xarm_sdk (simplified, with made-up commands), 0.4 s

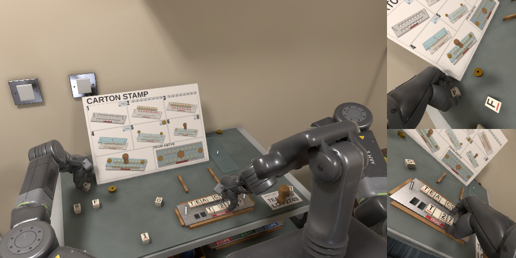R 428 -51 38, 2 -2 -100, 100 -1 2, 9, tips 16 29 124, 16 62 126, 6 45 63, -10 43 56, -22 42 51. L 674 351 40, 4 -3 -100, -82 57 -5, 16, tips 15 -25 125, 15 -69 126, 7 -43 74, -10 -40 66, -21 -39 59. Base. Camera -158 330 723, 78 -34 -52, -38 -93 4
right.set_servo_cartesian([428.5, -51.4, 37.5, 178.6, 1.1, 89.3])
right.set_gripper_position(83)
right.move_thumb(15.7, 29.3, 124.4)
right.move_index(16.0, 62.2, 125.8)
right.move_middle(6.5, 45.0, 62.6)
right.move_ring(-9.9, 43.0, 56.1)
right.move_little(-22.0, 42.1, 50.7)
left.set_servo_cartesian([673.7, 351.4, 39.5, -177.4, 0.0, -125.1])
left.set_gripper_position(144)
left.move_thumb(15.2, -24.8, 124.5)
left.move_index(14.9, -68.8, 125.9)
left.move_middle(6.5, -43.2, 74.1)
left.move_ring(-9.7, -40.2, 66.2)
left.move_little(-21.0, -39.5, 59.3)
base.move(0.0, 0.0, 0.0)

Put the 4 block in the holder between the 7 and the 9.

right.set_servo_cartesian([428.5, -51.5, 37.4, 178.6, 1.1, 89.3])
right.set_gripper_position(0)
right.move_thumb(17.1, 41.1, 121.4)
right.move_index(17.5, 50.6, 122.4)
right.move_middle(6.4, 45.2, 63.3)
right.move_ring(-10.0, 43.2, 56.1)
right.move_little(-21.6, 42.1, 50.6)
left.set_servo_cartesian([674.0, 350.9, 32.2, -177.5, 0.2, -125.3])
left.move_thumb(15.4, -24.9, 124.6)
left.move_index(14.7, -68.5, 125.9)
left.move_middle(6.5, -43.3, 74.4)
left.move_little(-21.0, -39.7, 59.2)
